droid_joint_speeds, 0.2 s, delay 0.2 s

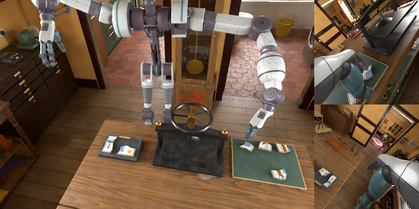R joints 12 115 17 118 98 -61 38, 560 -408 580, 0 0 -100, 100 0 0, 119, tips 21 -14 152, 30 130 154, 6 130 155. L joints 76 84 -94 82 132 -34 -63, 573 645 82, 2 -3 -100, -84 54 -3, 65, tips 21 -15 153, 30 -100 155, 5 -101 155. Torso joints 547. Base. Camera 1468 242 1098, -73 -13 -67, -12 99 -6

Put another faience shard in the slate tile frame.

[0.01, -0.01, -0.01, 0.01, 0.00, -0.01, 0.00, 0.00, 0.000, 0.000, 0.000, 0.000, 0.000, 0.000, 0.000, 0.000, 0.000, -0.09, -0.17, 0.06, -0.40, 0.08, 0.07, 0.16, 0.45, 0.000, 0.000, 0.000, 0.000, 0.000, 0.000, 0.000, 0.000, 0.000, 0.000, 0.000, 0.000, 0.00]
